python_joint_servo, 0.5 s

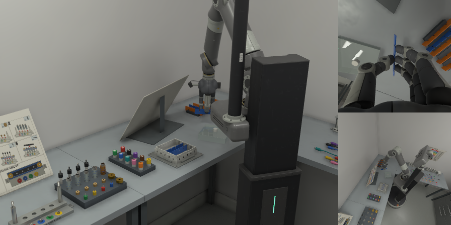R joints -22 31 -17 124 10 24 6, 524 43 100, 11 -3 -99, 94 -33 12, 0, tips 0 -11 175, 30 9 178, 0 9 177, -30 10 177. Torso joints 857. Camera -1583 871 976, 89 -26 -37, -28 -96 1
arm.servo_j([-0.381, 0.537, -0.293, 2.162, 0.174, 0.425, 0.108])
arm.gripper.move(0.000)
arm.move_thumb(0.000, -0.011, 0.175)
arm.move_index(0.030, 0.009, 0.178)
arm.move_middle(0.000, 0.009, 0.177)
arm.move_ring(-0.030, 0.010, 0.177)
torso.move(0.857)

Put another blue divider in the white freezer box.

arm.servo_j([-0.586, 0.434, -0.236, 2.358, 0.134, 0.314, 0.150])
arm.move_thumb(0.000, 0.003, 0.168)
arm.move_index(0.030, 0.000, 0.175)
arm.move_middle(0.000, 0.002, 0.175)
arm.move_ring(-0.030, 0.002, 0.175)
